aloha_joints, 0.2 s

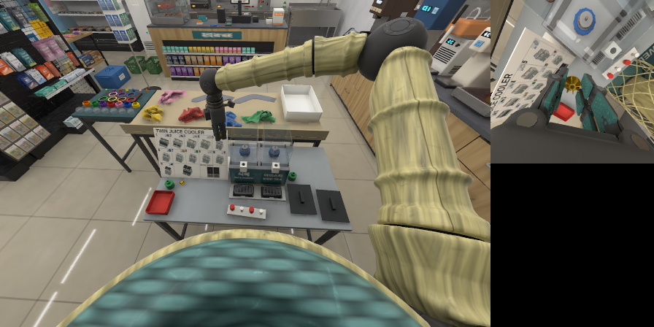R joints 111 13 68 96 -70 -72 144, 703 133 355, 0 0 -100, -93 -36 0, 26. Torso joints 720. Base. Head 1 50. Camera 127 2 844, 64 2 -77, 3 -100 0
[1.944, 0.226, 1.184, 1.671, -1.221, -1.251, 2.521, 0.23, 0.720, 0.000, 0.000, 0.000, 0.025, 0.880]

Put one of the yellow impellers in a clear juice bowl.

[1.960, 0.299, 1.180, 1.676, -1.212, -1.282, 2.455, 0.14, 0.721, 0.000, 0.000, 0.000, 0.025, 0.880]
